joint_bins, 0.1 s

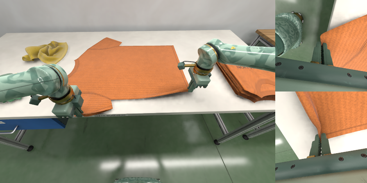R joints 102 45 -108 91 -115 86 -70, 543 -266 833, 0 0 -100, 100 0 0, 4. L joints 81 60 -84 127 108 -104 9, 402 244 844, 1 -1 -100, 100 -1 1, 3. Torso joints 256. Base. Head 0 52. Camera 177 0 1283, 62 0 -79, 0 -100 0

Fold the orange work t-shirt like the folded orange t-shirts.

129 131 128 134 127 129 131 0 129 130 128 133 129 127 131 0 128 128 128 128 128 128
